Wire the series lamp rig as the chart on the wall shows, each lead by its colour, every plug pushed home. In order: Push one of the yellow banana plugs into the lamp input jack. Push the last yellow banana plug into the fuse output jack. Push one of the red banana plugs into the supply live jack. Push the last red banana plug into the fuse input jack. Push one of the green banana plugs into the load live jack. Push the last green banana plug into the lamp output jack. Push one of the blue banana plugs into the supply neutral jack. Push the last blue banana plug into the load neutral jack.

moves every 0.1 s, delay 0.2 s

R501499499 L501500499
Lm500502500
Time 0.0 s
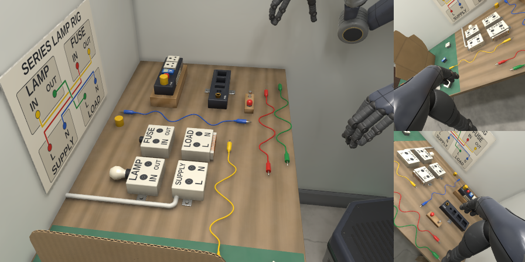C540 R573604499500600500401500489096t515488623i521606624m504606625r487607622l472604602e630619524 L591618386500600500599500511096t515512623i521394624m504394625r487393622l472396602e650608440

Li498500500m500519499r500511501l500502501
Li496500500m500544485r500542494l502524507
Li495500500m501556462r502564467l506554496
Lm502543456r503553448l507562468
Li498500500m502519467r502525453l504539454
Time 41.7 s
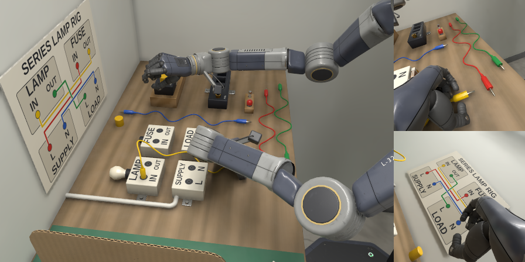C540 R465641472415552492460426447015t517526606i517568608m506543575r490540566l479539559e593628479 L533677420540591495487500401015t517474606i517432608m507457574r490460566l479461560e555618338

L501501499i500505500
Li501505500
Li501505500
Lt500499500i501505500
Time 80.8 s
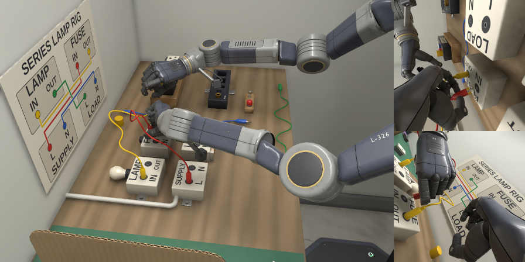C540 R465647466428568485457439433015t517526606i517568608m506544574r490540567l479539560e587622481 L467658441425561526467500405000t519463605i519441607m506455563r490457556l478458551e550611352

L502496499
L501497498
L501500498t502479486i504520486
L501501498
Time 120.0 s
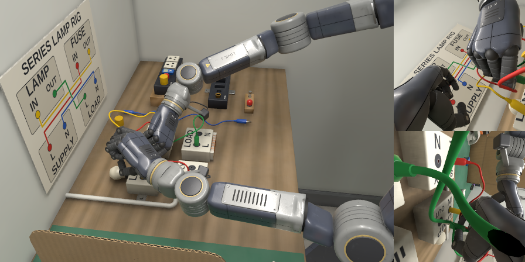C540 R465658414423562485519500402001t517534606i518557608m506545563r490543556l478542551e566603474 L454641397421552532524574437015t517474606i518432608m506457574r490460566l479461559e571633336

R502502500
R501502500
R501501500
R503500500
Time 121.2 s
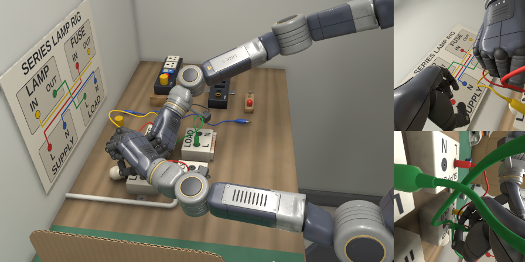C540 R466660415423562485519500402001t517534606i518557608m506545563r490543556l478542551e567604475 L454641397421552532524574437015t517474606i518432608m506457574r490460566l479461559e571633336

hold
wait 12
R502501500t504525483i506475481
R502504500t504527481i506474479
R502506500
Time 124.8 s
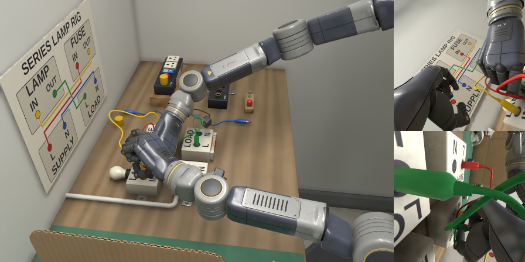C540 R467664415423561484519499402002t516535605i518560607m506544568r490541561l479540555e568607474 L467641395421552532524574437015t517474606i518432608m506457574r490460566l479461559e584639332

R506492501t500495500i499505501m500500502l500500502 L533499496501500500500e530508499
R513485503t500499499i500501500m500501502r500500502 L523499497
R523478504i500499500r500500502 L512500498
R534474504501501498500t500501499m500501501l501500501
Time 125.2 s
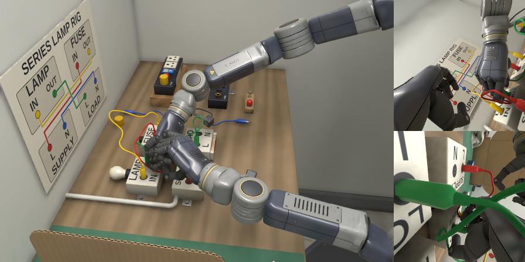C540 R469663416422561484519499402017t517524608i517569608m506543573r490541564l478540557e569607475 L481641393421552532524575438015t517474606i518432608m506457574r490460566l479461559e596642331

R546473503501502494500l501500501 L501499500
R554472501501503489500 L501499500
R559473500502504484500l500500501
R560475500503505479500
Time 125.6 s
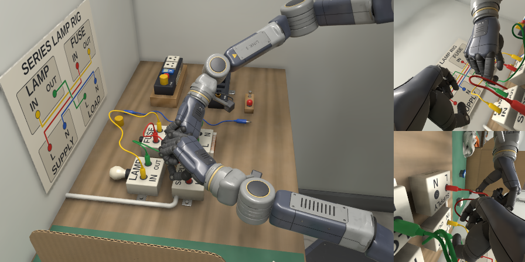C540 R485652418426566487517499401016t517526606i517568608m506544574r490541566l479540559e575599492 L482641393421552532524575438015t517474606i518432608m506457574r490460566l479461559e599643332

R560476502503506476500
R559477504502506476500
R558480509501506476500
R557483515501506475500
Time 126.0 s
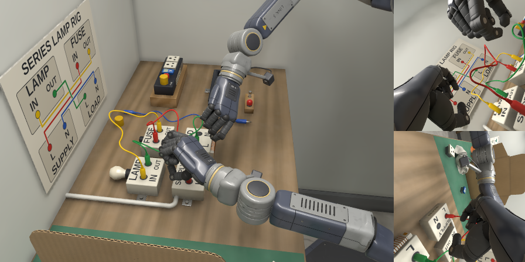C540 R512642419448585495508499400015t517526606i517568608m506544574r490541566l478540559e576567501 L482641393421552532524575438015t517474606i518432608m506457574r490460566l479461559e599643332

R553489525501506475500e527488518
R546497535500506476500e533513526
R530508546499506476500e529528524
R512518552499506476500e517531515
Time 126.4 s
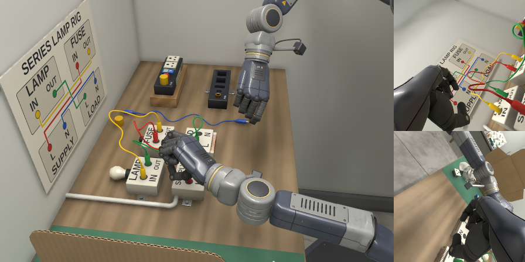C540 R537637428481598500498500400015t517526606i517568608m506544574r490541566l478540559e586552506 L482641393421552532524575438015t517474606i518432608m506457574r490460566l479461559e599643332

R492526552498505476500e496532502
R478530547497505477500
R472528539498504481500
R473526534499503485500
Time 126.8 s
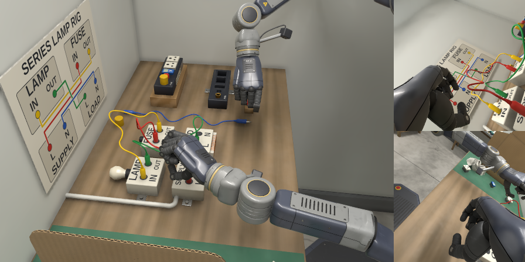C540 R539648453520598497488499401015t517526606i517568608m506544574r490541566l478540559e591567512 L482641393421552532524574438015t517474606i518432608m506457574r490460566l479461559e599643332

R475526530499503488500
R478526528499502492500
R481525525499501496500
R490523516500501498500
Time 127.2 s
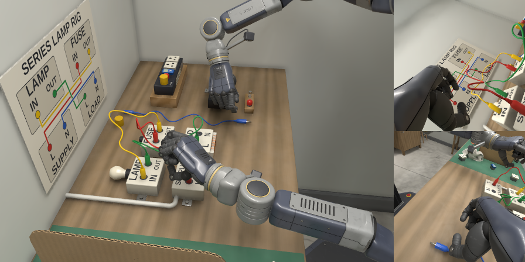C540 R529660467538592493483500401015t517526606i517568608m506544574r490541566l478540559e579580502 L482641393421552532524575438015t517474606i518432608m506457574r490460566l479461559e599643332

R500520507
R503512502
hold
hold
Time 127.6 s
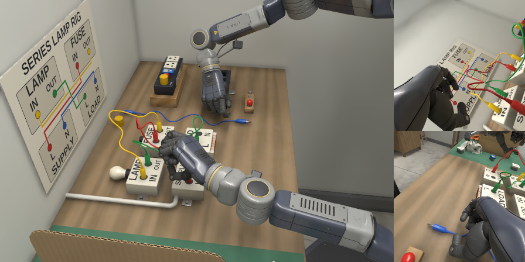C540 R527668472541591492482500402015t517526606i517568608m506544574r490541566l478540559e575587497 L482641393421552532524575438015t517474606i518432608m506457574r490460566l479461559e599643332

hold
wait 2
L501500499
R501498499
L501500499
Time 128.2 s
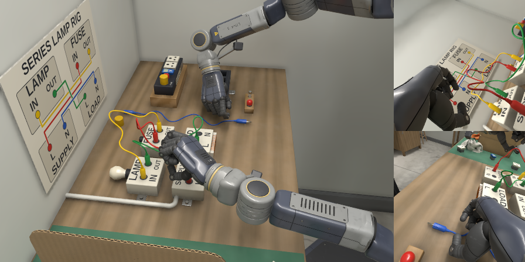C540 R527668472540591493482500402015t517526606i517568608m506544574r490541566l478540559e575588497 L482641393421552532524575438015t517474606i518432608m506457574r490460566l479461559e599643332

hold
hold
R510503498
R518507496500499500500
R522512495
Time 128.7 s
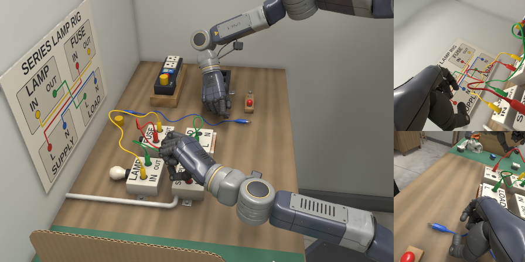C540 R527668472540591493482500402015t517526606i517568608m506544574r490541566l478540559e575587497 L482641393421552532524575438015t517474606i518432608m506457574r490460566l479461559e599643332

R521515495
R514516497
R507513498
R503508499
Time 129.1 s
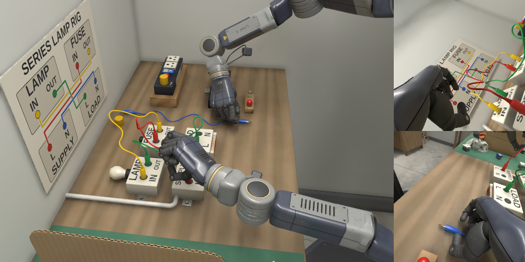C540 R535673470540591493483500401015t517526606i517568608m506544574r490541566l478540559e580588502 L482641393421552532524575438015t517474606i518432608m506457574r490460566l479461559e599643332

hold
hold
hold
R500499499t500505500i501495500
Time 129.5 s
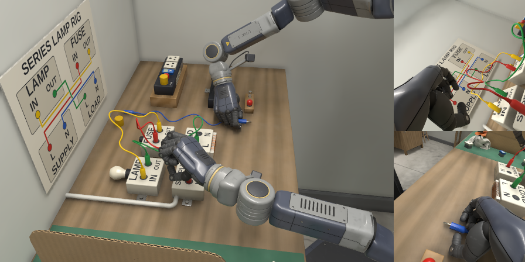C540 R536677470540591493483500401015t517526606i517568608m506544574r490541566l478540559e581590502 L482641393421552532524575438015t517474606i518432608m506457574r490460566l479461559e599643332

R499500498
Ri500495500
Ri500495500
R501500499t500501500i500495500
Rt500501500i501495500
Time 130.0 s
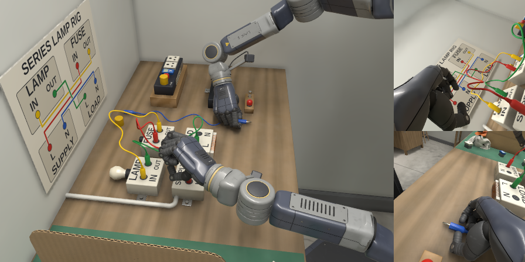C540 R536677470540591493483500401008t517530606i518564608m506544574r490541566l478540559e580591501 L482641393421552532524575438015t517474606i518432608m506457574r490460566l479461559e599643332

Rt500503500i501495500
Rt500504500i501495500
Rt500499500i500499500
Rt501506497i501494496m500500498r500500499l500500499
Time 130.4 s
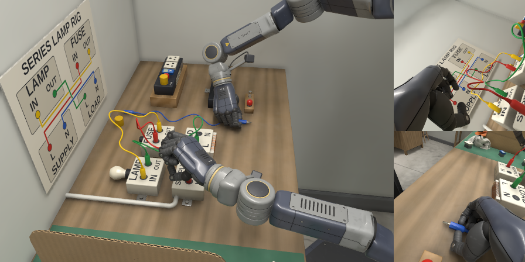C540 R536677470540591493483500401004t517532607i519558608m506544574r490541566l478540559e580591501 L482641393421552532524575438015t517474606i518432608m506457574r490460566l479461559e599643332

Rt502513493i503488492m500500497r500500497l500500497
R499495500t502518490i503484489m500500497l501500497
R495487500m500500497r500500497
R499476498500499501500t503518490i496485490m500500497r500500497l501501498
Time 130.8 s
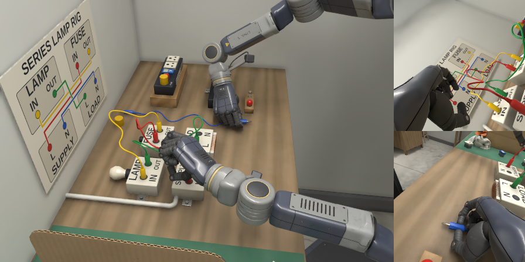C540 R536677470540591493483500401002t517533606i525556608m506544572r490541564l478540558e580591501 L482641393421552532524575438015t517474606i518432608m506457574r490460566l479461559e599643332

R512467495500499502500t505518490i501483490m500500497l501500498
R526463493501499505500m500500497r500500497l500500498
R537464491501498508500i503483489m500500497r500500497l500500498
R542466489501497511500
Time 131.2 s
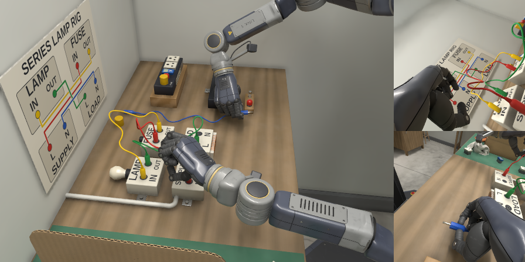C540 R538666469538592494484500401001t517535606i519556608m506544569r490540561l479540555e583584505 L482641393421552532524575438015t517474606i518432608m506457574r490460566l479461559e599643332

R544467486502496515500m500500497r500501497l500501498
R546467484502495518500
R540468474501494521500
R526472459501494523500m500501498r499501499l500501499
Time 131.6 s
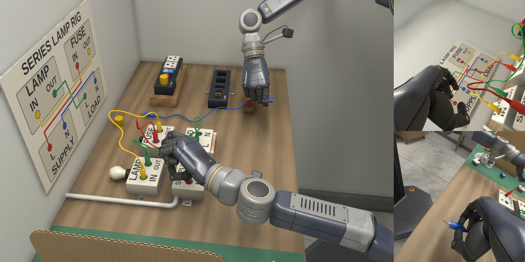C540 R555652464519598499489501401001t518534606i519556608m507544565r490541558l479541553e603568517 L482641393421552532524575438015t517474606i518432608m506457574r490460566l479461559e599643332

R503483450501493524500
R477498450500493524500
R460509453499493525500
R454515457498493525500e453519489
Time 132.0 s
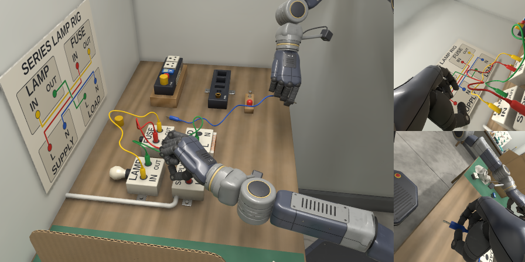C540 R560643447484599501498501400001t518534606i519556608m507545563r490542556l478542551e617558520 L483641393421552532524575438015t517474606i518432608m506457574r490460566l479461559e599643332

R452516461498493525500e452519485
R450515463498494526500e449514478
R448512464497494526500e445503468
R447509465497493525500e450507468
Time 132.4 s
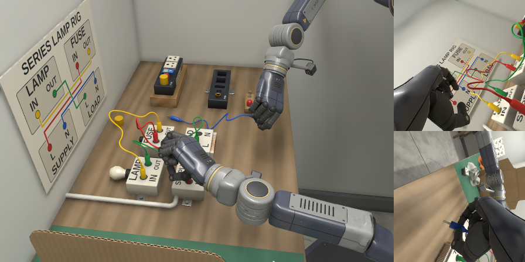C540 R537648430449586496508500400001t518534606i519556608m507545563r490542556l478542551e598563515 L482641393421552532524575438015t517474606i518432608m506457574r490460566l479461559e599643332

R443503470497494524500e463520474
R442497475497495520500
R446497480497497515500
R454505484499498509500
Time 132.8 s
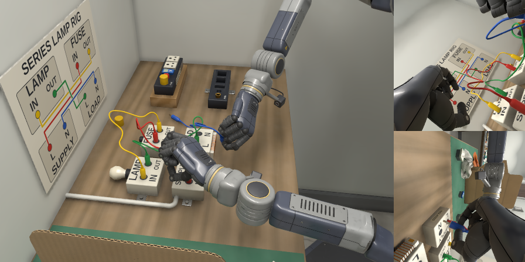C540 R512650416423563487517500401001t518534606i519556608m507545563r490542556l478542551e578567503 L482642393421552532524575438015t517474606i518432608m506457574r490460566l479461559e599644332

R468516489500499504500
R484521495e490521485
R497518500e500524499
R501509503e502513502
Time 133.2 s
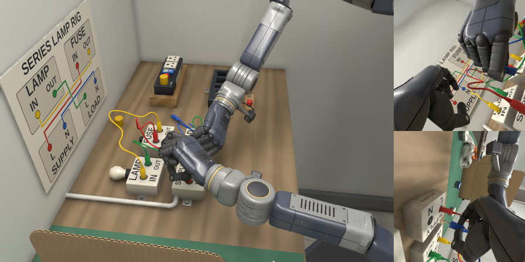C540 R495653409417553483520500402001t518534606i519556608m507545563r490542556l478542551e565569489 L482641393421552532524575438015t517474606i518432608m506457574r490460566l479461559e599644332

Re500504500
hold
L500499499
hold
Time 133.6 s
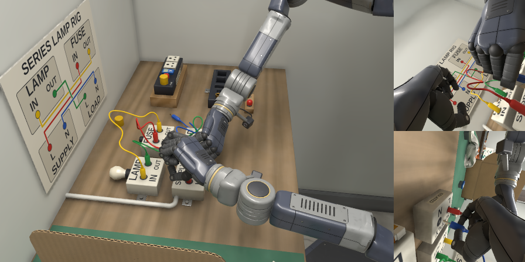C540 R495657410417553483520500402001t518534606i519556608m507545563r490542556l478542551e566575489 L482641393421552532524575438015t517474606i518432608m506457574r490460566l479461559e599644332

R502500500499500503500t502515492i503485491r500501499
R503501501498500507500t502513493i503487492
R504502501497500510500t502512494i503488493
R503501501497500512500t502511494
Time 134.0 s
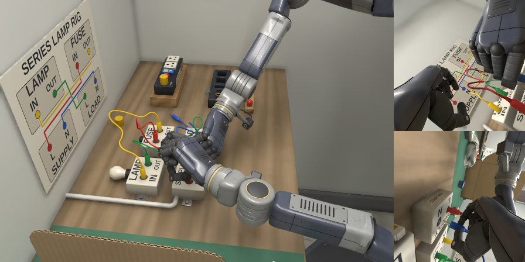C540 R495657410415551483520500402001t518534606i519556608m507545563r490542556l478542551e567577490 L482641393421552532524575438015t517474606i518432608m506457574r490460566l479461559e599644332

R502501501498500509500t501510495i502489494
R501500501499500504500i502490494
hold
Rt501509495
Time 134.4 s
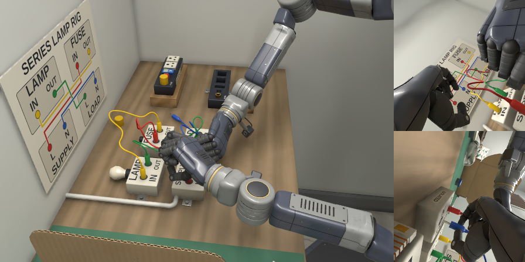C540 R495657410409538481520499402002t518534606i518556608m507545563r490543556l478542551e572588494 L482641393421552532524575438015t517474606i518432608m506457574r490460566l479461559e599644332

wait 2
Rt501509496
hold
R502500499
hold
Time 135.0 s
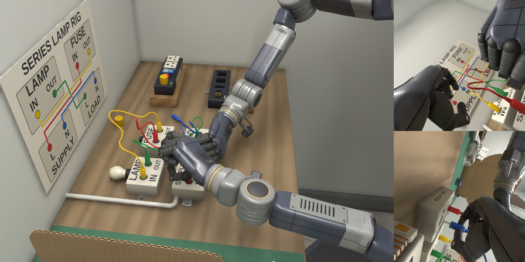C540 R495657410409538481520499402002t518534606i518556608m507545563r490543556l478542551e572588494 L482641393421552532524575438015t517474606i518432608m506457574r490460566l479461559e599644332

hold
R501499500
hold
R502500499
R503500499
R503498499
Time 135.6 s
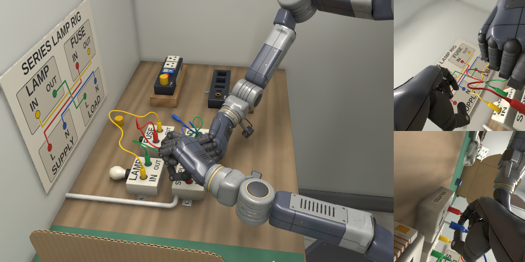C540 R495657410409538481520499402002t518534606i518556608m507545563r490543556l478542551e573588494 L482641393421552532524575438015t517474606i518432608m506457574r490460566l479461559e599644332

R502497500
R500498501
R499501501
R500502500
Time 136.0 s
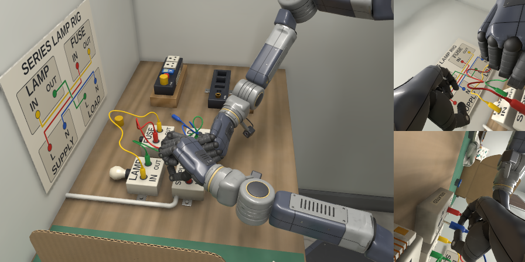C540 R496657410409538481520499402002t518534606i518556608m507545563r490543556l478542551e573589495 L482641393421552532524575438015t517474606i518432608m506457574r490460566l479461559e599644332

R501502500
R502502500
R502502500
R501502499
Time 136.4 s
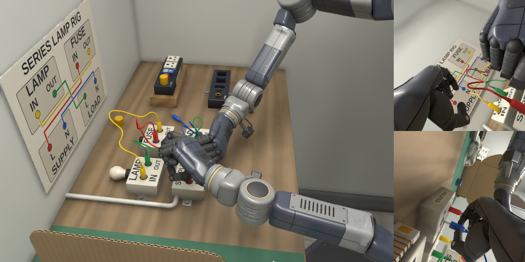C540 R495658410409538481520499402002t518534606i518556608m507545563r490543556l478542551e573589494 L482641393421552532524575438015t517474606i518432608m506457574r490460566l479461559e599644332

R501503499
hold
R502503500
hold
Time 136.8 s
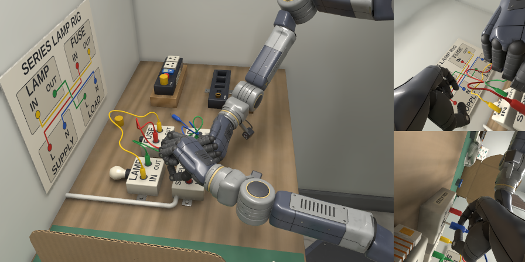C540 R496658410409537481520499402002t517534606i518556608m507545563r490543556l478542551e573589494 L482641393421552532524575438015t517474606i518432608m506457574r490460566l479461559e599644332

R502504500
hold
hold
hold
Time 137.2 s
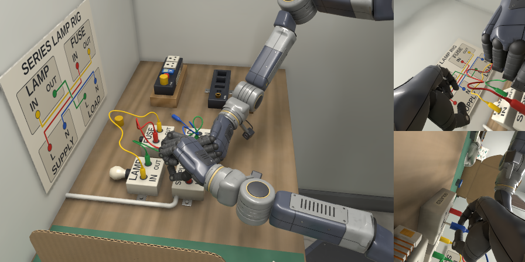C540 R496658410409537481520499402002t516534606i518557608m507545563r490543556l478542551e573589494 L482641393421552532524575438015t517474606i518432608m506457574r490460566l479461559e599643332

R502499500 L494506504497508498500
R503495499 L488511507494516495500
R502495499 L485513507492520493500
R501496499500499501500 L487513507492522493500
